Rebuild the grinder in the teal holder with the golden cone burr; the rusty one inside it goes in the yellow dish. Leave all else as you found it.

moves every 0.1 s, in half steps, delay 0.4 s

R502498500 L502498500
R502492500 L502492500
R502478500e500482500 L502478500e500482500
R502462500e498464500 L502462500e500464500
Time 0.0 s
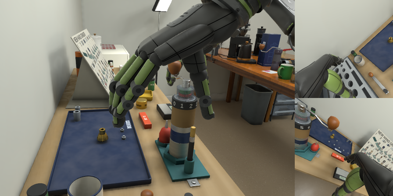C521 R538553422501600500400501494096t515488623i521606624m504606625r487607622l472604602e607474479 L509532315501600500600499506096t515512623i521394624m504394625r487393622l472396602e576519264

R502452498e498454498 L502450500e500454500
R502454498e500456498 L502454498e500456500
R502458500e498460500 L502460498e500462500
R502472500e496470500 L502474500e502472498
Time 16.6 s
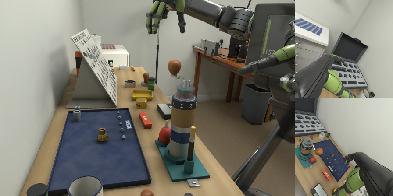C521 R519513422500600500416500445082t515497624i524592626m506597625r490540567l478539559e527484509 L554526341411538474472500596082t515502624i524408626m506404625r491460567l479461560e623467329

R515506404500526500500t500510500i500495500m500495500 L492528563t500491500i499505500m500504500r499500499l500500499e423508558
R516506398500526502500t500503500i500498500m500495500 L492528567t500499500i500501500m500501500l500499500e424506570
R516508398500526502500t500502500 L495528569m501500500
R516512400498522500500t501508499i500494499m500494499r500501498e525488385 L494528567l500500501
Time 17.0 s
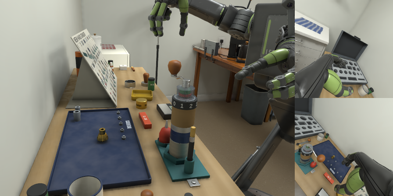C521 R520513411500600500411500455058t515509624i524580625m506584625r490540567l478539559e525479492 L553530349411538474472500596066t515493624i524413625m506412625r491460567l479461560e611470335

R515518408498516500500t500502500i500499500m500499500r500501500 L494524561500500500500e447526553
R514520420498510502500i500501500 L493522553e457518554
R514520438498506502500 L494518545
R512520457 L497514534
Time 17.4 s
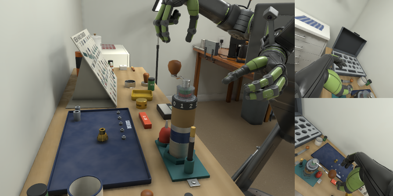C521 R523516386501600501403501475043t515518624i524575625m506576625r490540566l478539559e528475466 L551537365411537474472500596062t515491624i524415625m507414625r490460566l479461559e595473349

R507512473t500499500 L498508524
R505506485500500500500 L499504514
L501500508
hold
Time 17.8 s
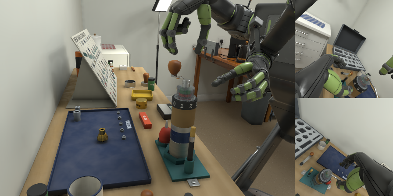C521 R526521372500600500402500480044t515518625i524576625m506576625r490541566l478539559e533477452 L549542374411537474472500596062t515492624i524415625m507414625r490460566l478461560e588477358

hold
R502498500
Rt500504500i500496500m500496500 L500498500t500499500i500501500m500501500
R504504500t501514497i499494499m500494498r500500499 L494496499498500500500
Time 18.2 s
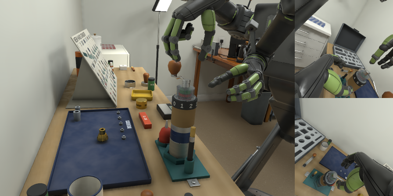C521 R526522370500600501402500480044t515517624i524576625m506576625r490541566l478539559e533477450 L549542376411537474472500596062t515492624i524415625m507414625r490460566l478461560e587479360

R504508500t500503500i500497500m500497500 L487494495494502499500e501502494
R504514500t501514497i500493499m500493498r500500499l501500499 L477490494490504497500e503506488
R504516500t499495501i501501501m500501501r500499500l501500500 L467490491488504497500e502506484
R504520500r500500501 L455490488487506495500e502512484
R504520500l500500501 L446490487485506495500e503508486
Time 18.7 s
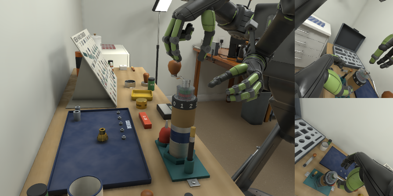C521 R526523369500600500402500480031t516525623i523572625m506572624r490541566l478539559e533478449 L548542376411537474472501596061t515491624i524415625m507415625r490460566l478461560e587479360

R504520500i500501500 L446496485488506497500e501512490
R504518500 L450502487492504499500e497512494
R502514500 L461506488
R502512502 L471510493498502500500
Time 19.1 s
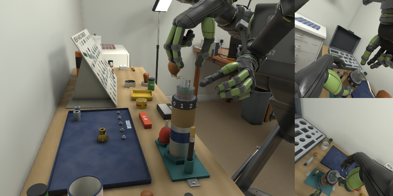C521 R527527369500600500402500480034t515523624i524572626m506572625r490540566l479539559e533480449 L539540374411538473476511596061t515491624i524416625m507415625r490460566l478461560e587481357

R502510502 L482508496e498514496
R502506502 L490502497500500500500e499516492
R502504502 L498500498e499510494
Le500504498
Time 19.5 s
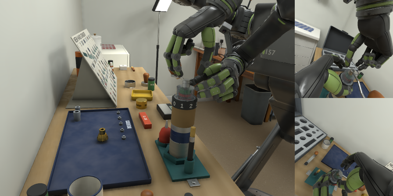C521 R527531369500600500402500480037t515521624i524572626m506572625r490540567l479539560e532482448 L529542371411537473478516596061t515491624i524416625m507415625r490460566l478461560e586483356

hold
hold
hold
hold
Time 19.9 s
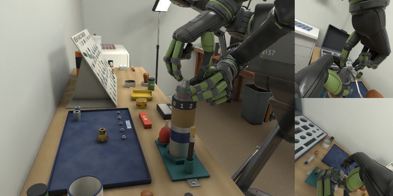C521 R527533369500600500402500480037t515521624i524572626m506572625r490540567l479539560e532482448 L527543370411537473478516596061t515491624i524416625m507415625r490460566l478461560e586485355

R502498498t501502500i500498500m500499500 Lt500488500i500512500m500512500
Rt501508499i499496499m500496499r500500498l500500499
R504502498t500503500i500498500m500499500r500500499l501500500 Lt500489500i500512500m500512500
R502504500t500508499i500496499m500496499r500500498l500500499 Lt500502500i500499500m500502500
Rt500501500i500499500m500499500r500500501l500500501 Lt500496499i499503499m499502499l500500499
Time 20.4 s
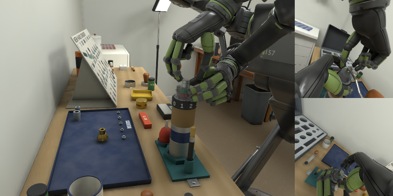C521 R527533369500600500402500480036t515521624i524572626m506572625r490540567l479539560e532483448 L527543370411537474478516596060t515491624i524416625m507416625r490460566l478461560e586485355

R502502502t501507498i499496499m500496499r500500499l500500499 Lt500489498i499506499m499505498r500500497l501500497
R502502502t500500501i500500501m500499500r500500501l500500501 Lt500484497i499509499m499507498
R502502502t500506499i500497500m500497499r500500498l500500498 Li499508498m500507498r500500497l501499497
R502502502t499495501i501502500m500501501r500500501l500500501 L502502502t500484497i499511498m500509498r500500497l501499497
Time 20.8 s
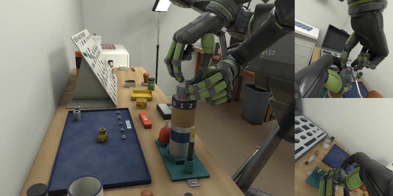C521 R527534368500600500402500480025t515529624i524568625m506569625r490540565l479539559e532483448 L527543370411537474478516596042t516482625i524425626m507426626r490460566l478461560e586485355

R502502502 L502504502
L502508502r500499497l500500498
L504512504t499484497r500499497l500500498
L506516503
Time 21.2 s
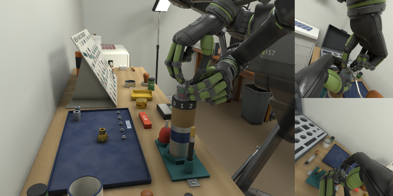C521 R527535368500600500402500480020t515531623i524566625m506567624r490540565l478539558e532483448 L527543370411537473478516596037t517479624i523426625m507428625r490460562l479460556e586485355

L506518503t497485497r500499498l500499498
hold
Lt497485496r500499498
hold
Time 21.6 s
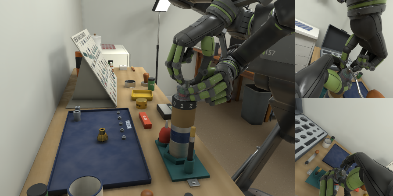C521 R527535369500600500402500480027t515526624i524568625m506568625r490540566l478539560e532484448 L527543370411536473478516596037t518479624i524426626m508427625r490460559l479460553e586486355

hold
R500500500 Lt497485497r500498499l500499499
R500504500
R502506500
R502506500
R502506500
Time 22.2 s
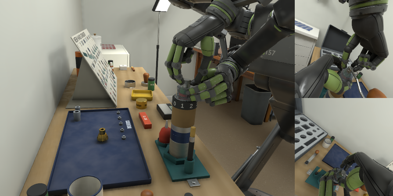C521 R527535369500600500402500480027t515526624i524568625m506568625r490540566l478539560e532484448 L527543370411536473478517596037t520479624i524426626m508427625r490458556l478459551e586486356

R500506502
R500504502
R502498500 L500498500500500500500
R502498500
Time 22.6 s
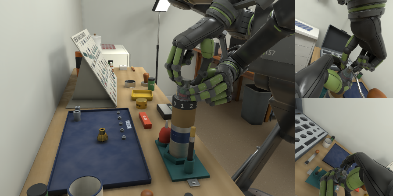C521 R527536368500600500402500480027t515526624i524568625m506568625r490540566l478539560e531485447 L527543370411536473478517596037t520479624i524426626m508427625r490457556l478458551e586486356

hold
L504502502
hold
Rm501501501
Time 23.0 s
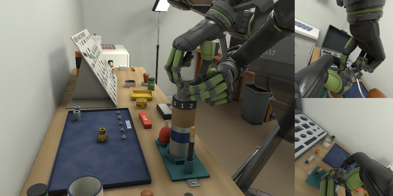C521 R527537368500600500402500480027t515526624i524568625m506568625r490540566l478539560e531485447 L527543370411536473478517596037t518479624i524426626m507428625r490457556l478458551e586485356

Rt500502501i500499501m501499501
R500496502t500511500i500490500m500489500
R498494504i500489500
R500494504498500500500t501503499i499499500m499498499l500500499
R502496502t501506497i499501499m499497497r500500498l501500498
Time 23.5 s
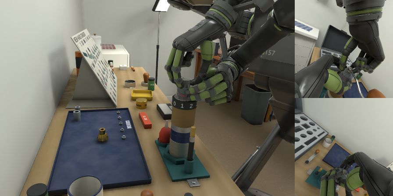C521 R527537369500600500402500480027t515526624i524568625m507567625r490540566l478539560e531485448 L527543370411535473478517596037t518479624i524426626m507428625r490457556l478458551e586485356

Rt502514494i498497498m500493495r500500497l501500497
Ri499495498m500493496r500500497 Lt500484497
Rt501513495i499494498m500491496r500500497l501500497
Rt500510497i500496499m500492497r500500497
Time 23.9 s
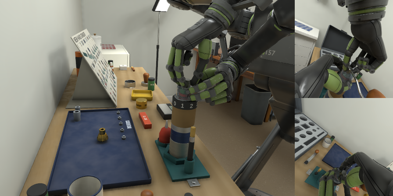C521 R527536369500600500402500480013t515534624i524562625m506563625r490540566l479539559e531485448 L527543370411535473478517596037t518479624i524426626m507428625r490457556l478458551e586485356

Rr500500497l500500498
Rr500500497l500500498
Rt500511497m499491497l500500498
Rr500501497l500501498
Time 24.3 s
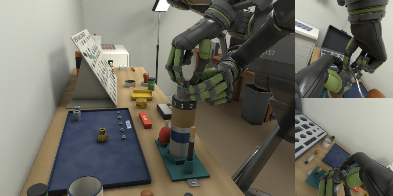C521 R527536369500600500402500480010t516537623i523560624m506563625r490540562l479539556e531485448 L527543370411535473478517596037t519479624i524426626m507428625r490457556l478458551e586485356

hold
hold
Rt501512496i499496499r499501499l500501499
hold
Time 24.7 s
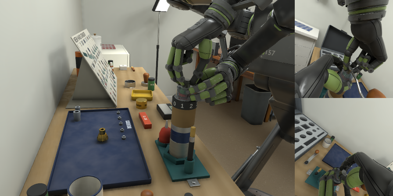C521 R527536369500600500402500480010t516536623i523560624m506562625r491540559l479539553e531485448 L527543370411535473478517596037t519479624i524426626m507428625r490457556l478458551e586485356

hold
Rm500490497r500501499l500501499 L504506502
L504510504
hold
L504508502
hold
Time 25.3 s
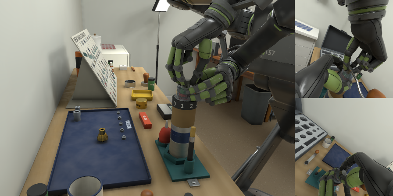C521 R527536369500600500402500480009t515536623i523559624m506562626r490542556l478541551e531485448 L527543370410535473478517596037t519479624i524426626m507428625r490457556l478458551e586486356

hold
R502494500
R502490500
hold
Rt500515495i499495499m500489495r500501500
Rt501517494i499494498m500488494
